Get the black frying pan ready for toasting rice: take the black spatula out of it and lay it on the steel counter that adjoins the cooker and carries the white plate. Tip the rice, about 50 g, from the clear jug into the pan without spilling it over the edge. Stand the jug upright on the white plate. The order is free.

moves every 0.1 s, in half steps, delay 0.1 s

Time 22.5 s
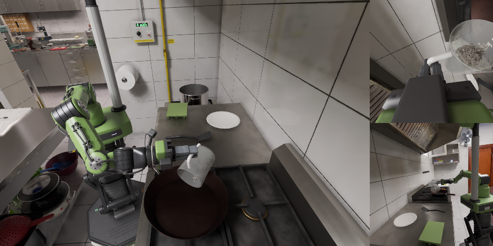C533 R502604363598501518495597524011e399578378

R481502474520500487500
R481500474520500487500
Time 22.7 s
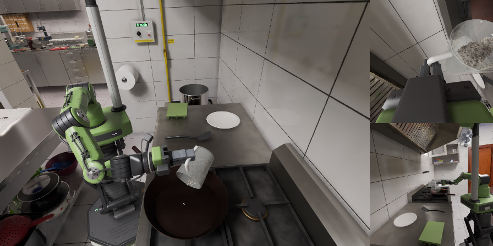C533 R500605360598494518500594533011e397585377

R480500477522500486500
R480500477522502486500
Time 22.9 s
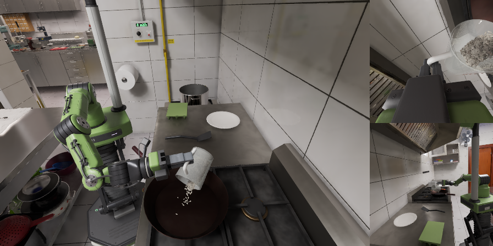C533 R498605358598489518503592538011e397592377

R481498479519502485500
R483498482516500488500
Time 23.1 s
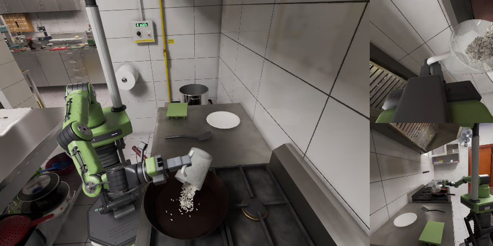C533 R496605354597481516509588546011e396598378

R488500486511500491500
R492498493506500494500
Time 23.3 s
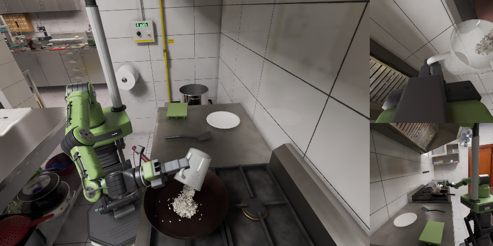C533 R495606352596478516511586551011e397604380

R495498498503500498500
hold
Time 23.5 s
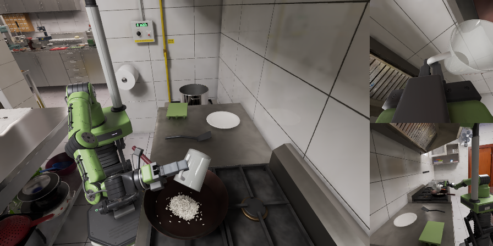C533 R495606352596477515512585551011e397606380

R497496502502500499500
hold
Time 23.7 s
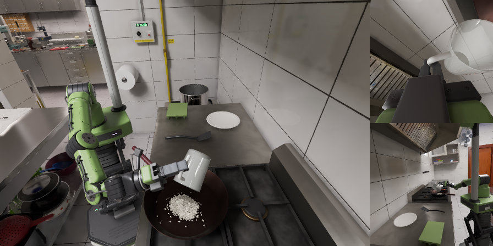C533 R495606352596477515512585552011e397606380

hold
hold
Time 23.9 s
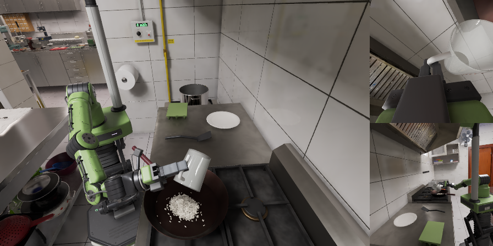C533 R495606352596477515512584552011e397606380

hold
R496494505
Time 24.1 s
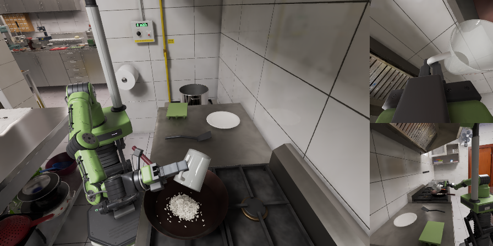C533 R495606352596477515512584552011e397606380

R495492507
hold
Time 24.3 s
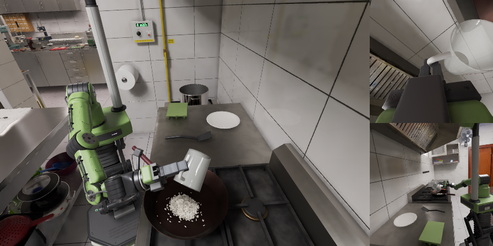C533 R495606352596477515512584552011e397605380

hold
hold
